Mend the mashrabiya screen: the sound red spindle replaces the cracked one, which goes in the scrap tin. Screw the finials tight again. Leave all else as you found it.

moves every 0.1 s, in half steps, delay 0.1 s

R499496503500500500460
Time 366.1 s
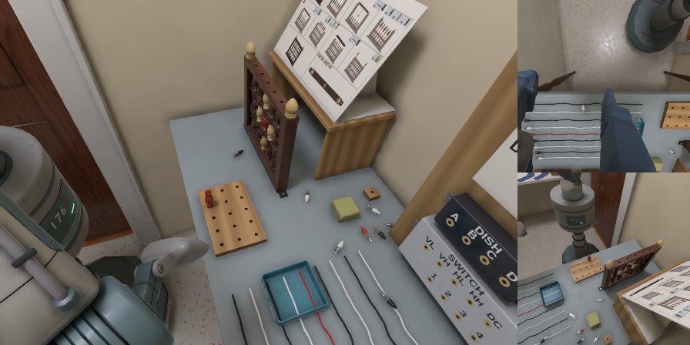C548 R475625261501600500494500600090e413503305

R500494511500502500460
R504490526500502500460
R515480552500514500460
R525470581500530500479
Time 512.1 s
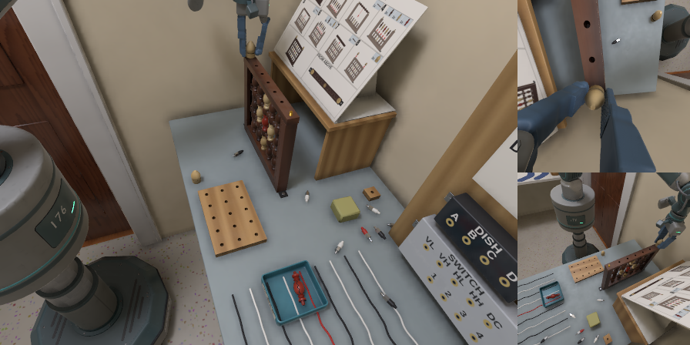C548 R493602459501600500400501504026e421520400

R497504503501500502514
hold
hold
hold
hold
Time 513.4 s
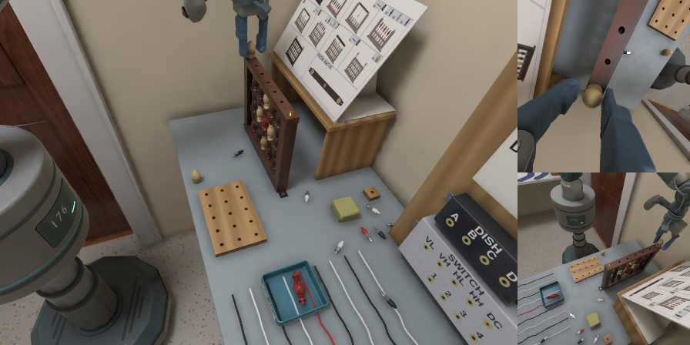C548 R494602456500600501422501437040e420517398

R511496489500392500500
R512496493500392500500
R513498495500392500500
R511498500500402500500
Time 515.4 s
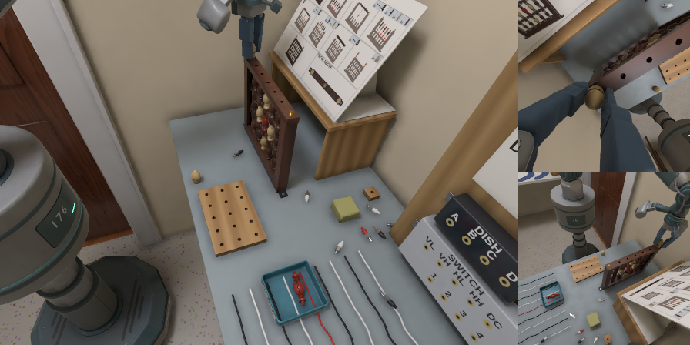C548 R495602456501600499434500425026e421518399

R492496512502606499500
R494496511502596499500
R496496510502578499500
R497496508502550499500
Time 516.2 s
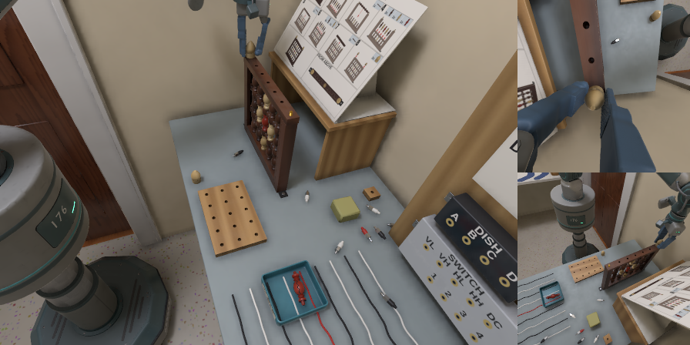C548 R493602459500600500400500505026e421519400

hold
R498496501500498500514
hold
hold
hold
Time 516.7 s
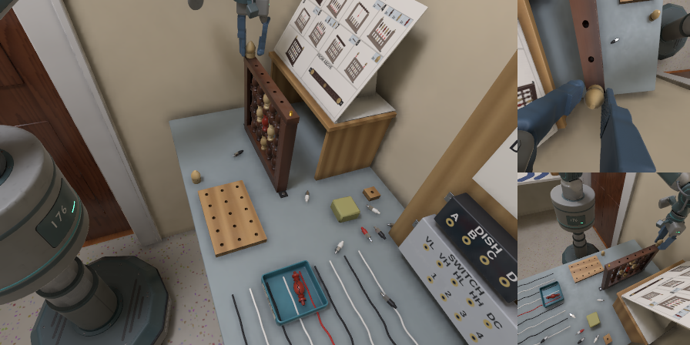C548 R493602459500600500400500504040e421520400

R497496493502486499500
R494496490502464499500
R494496485500436500500
R498498484500412500500
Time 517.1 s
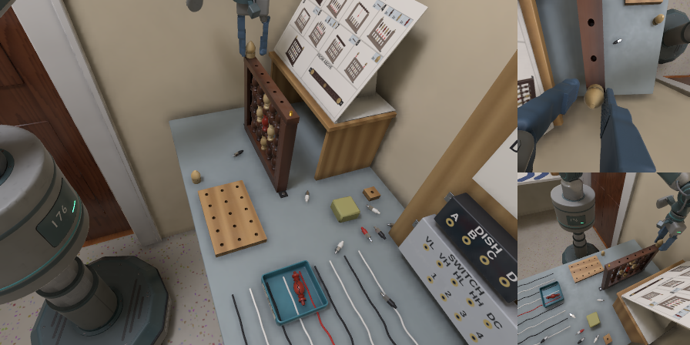C548 R493602458500600500401500487040e420518399

R504496483500396500500
R506496484500392500500
R510496487500392500500
R511498489500392500500
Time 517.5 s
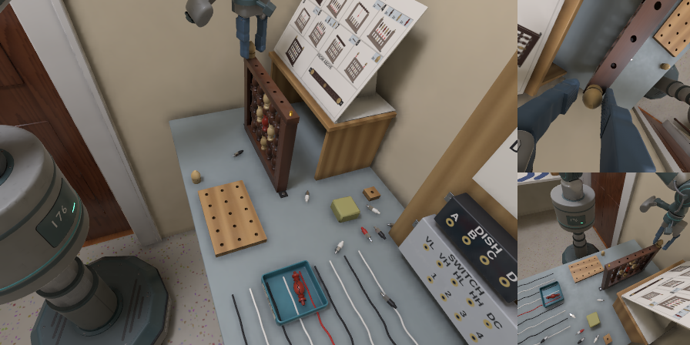C548 R494602456500600500436500423040e421517398

R512498493500392500500
R513496495500392500500
R513496499500404500500
R508498503500422500500
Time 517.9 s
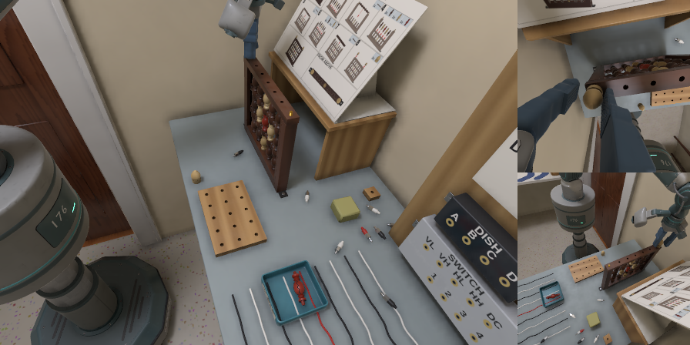C548 R497602455499600500510500400040e423520398

R502498506501450497460
R499498503501478497500
hold
R497496499500500500500
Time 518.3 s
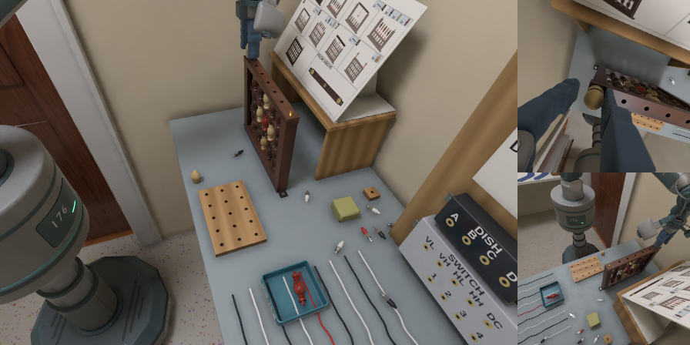C548 R498602456500600500540500408028e423521399

hold
R497496497
R495496498500514500500
R492496497500536500500
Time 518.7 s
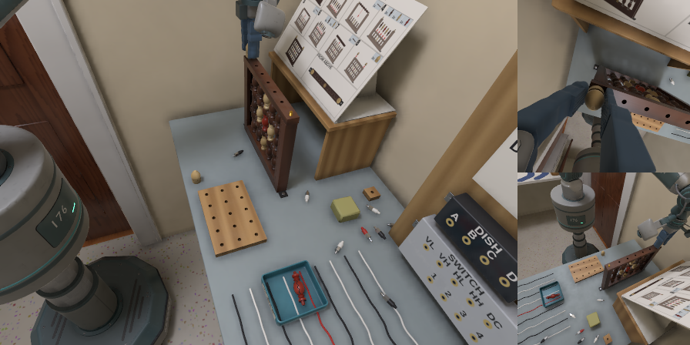C548 R498602456500600500539500408026e423521399

R490496496500564500500
R486496497500588500500
R485496500500602500500
R484496502500608500500
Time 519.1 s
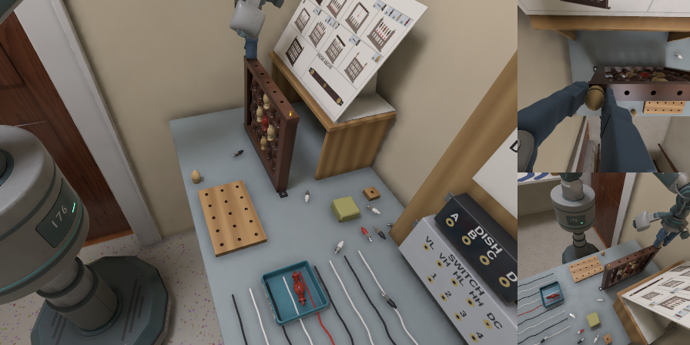C548 R497602455500600500488500401026e422519398

R484496504502608499500
R486496508502608499500
R489496509500606500500
R489496511501606502500
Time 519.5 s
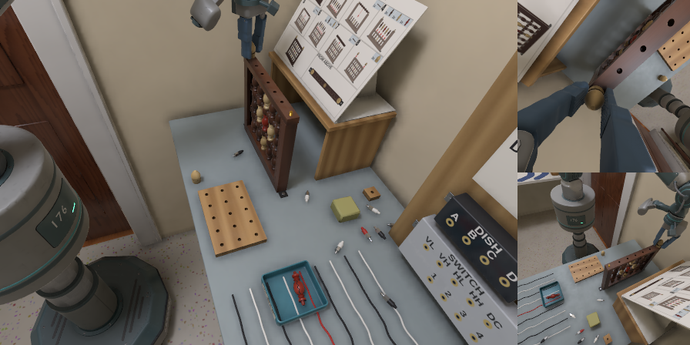C548 R494603456501600499421500439026e421518399

R494496511502596499500
R496496510502578499500
R497496508502552499500
hold
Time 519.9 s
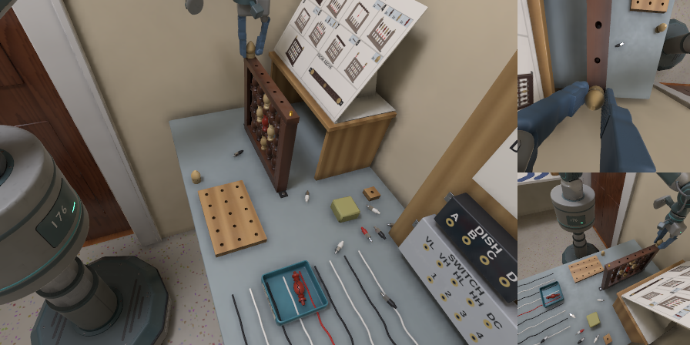C548 R493603458500600499400500499026e421519400

R498496501502504499500
hold
hold
R498496501502498499514
hold
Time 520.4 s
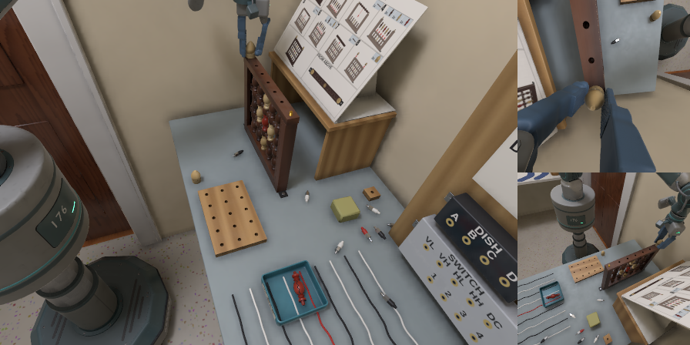C548 R493603459500600500400500504026e421519400

hold
hold
R499496498500500500500
R498496496
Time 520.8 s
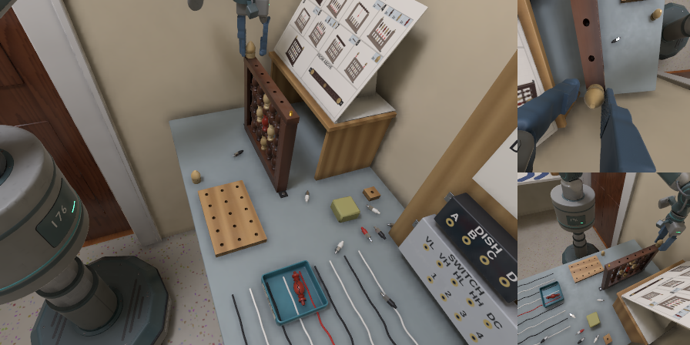C548 R493603459500600500400500504040e421519400

R497496493500486500500
R494496490500462500500
R495496487500436500500
R498496484500412500500
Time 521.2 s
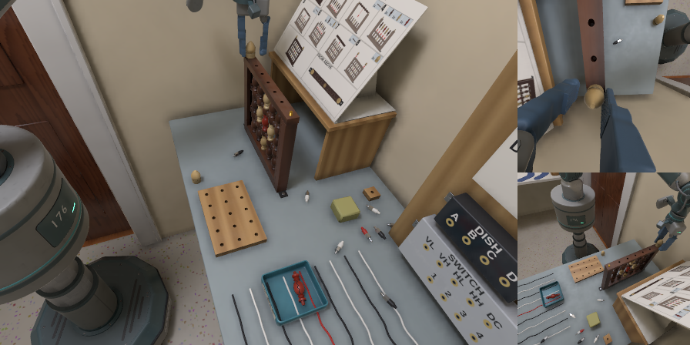C548 R493602458500600500401500486040e420518399

R502496484500398500500
R506498484500392500500
R509498485500392500500
R511498489500392500500
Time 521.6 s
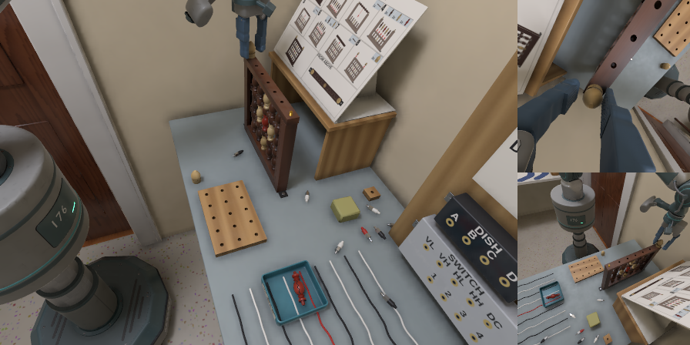C548 R494603456500600500436500423040e421517398

R512496493500392500500
R513496495500392500500
R513496499500404500500
R508498503500422500500
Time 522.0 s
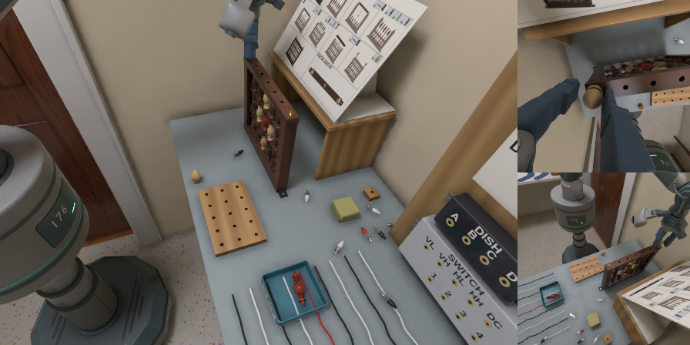C548 R497602455499600500510500400040e423520398

R502498506501450497460
R499498503501478497500
hold
R497496499500500500500
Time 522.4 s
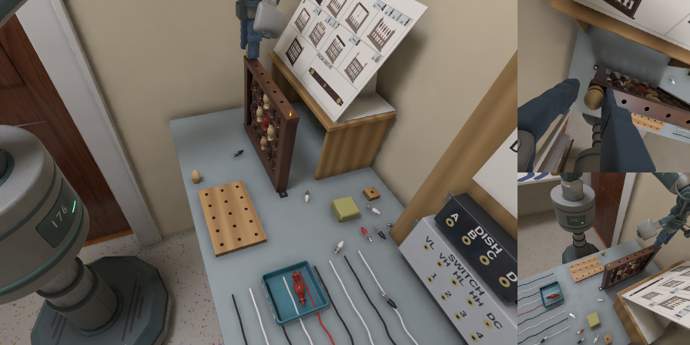C548 R498603456500600500539500408032e423521399

hold
hold
R495496498500514500500
R492496497500536500500
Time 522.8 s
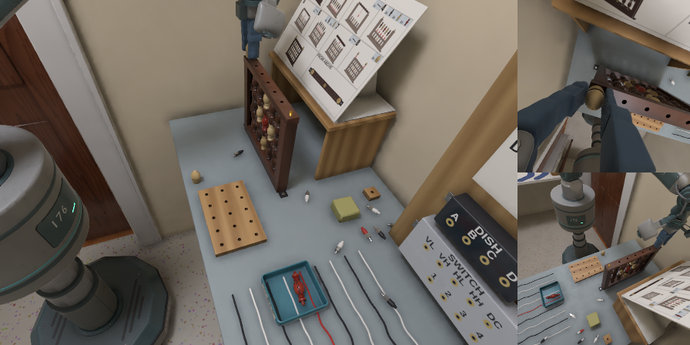C548 R498603456500600500539500408026e423521399

R490496496500564500500
R486496497500588500500
R485496500500602500500
R484496502500608500500
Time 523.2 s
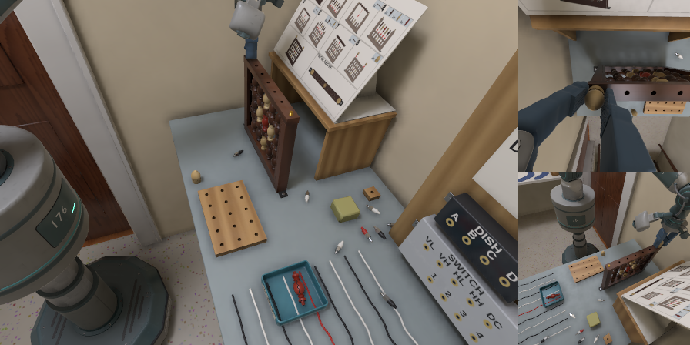C548 R497603455500600500488500401026e422519398

R484496504500608500500
R486496508500608500500
R489496509500606500500
R489496511501606502500
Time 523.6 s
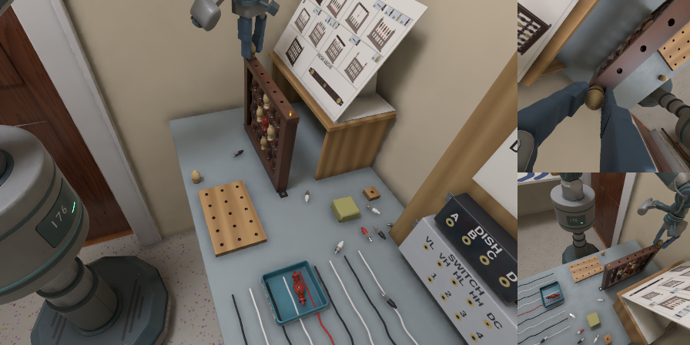C548 R494603456501600500421501439026e420518399

R494496511501596502500
R496496510501578502500
R497496508502552499500
hold
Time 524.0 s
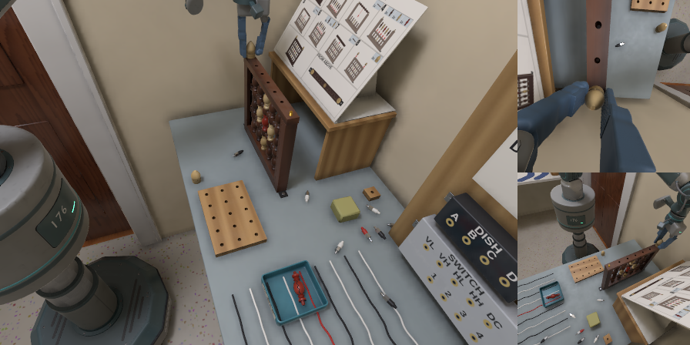C548 R493603458500600500400500499026e421519400

R498496501503504501500
R498496501
hold
R498496501500498500514
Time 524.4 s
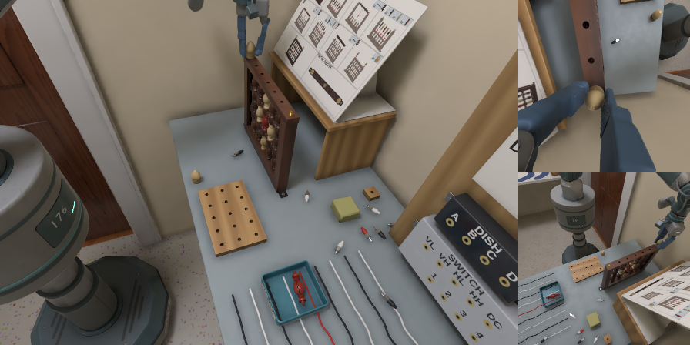C548 R493603459500600500400500505026e421519400

hold
hold
hold
R497496493501486502500
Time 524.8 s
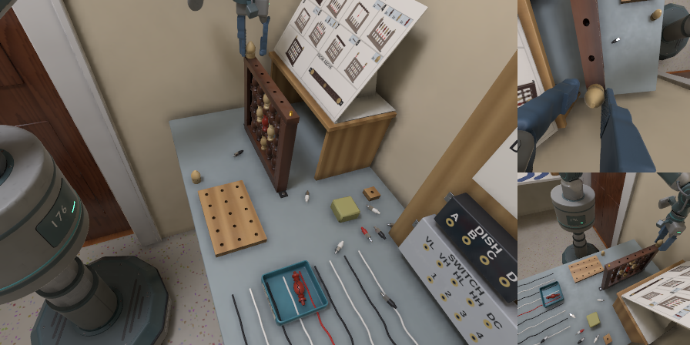C548 R493603459500600500400500504040e420519400

R494496490501464502500
R495496487500436500500
R498496484500412500500
R502496484500396500500
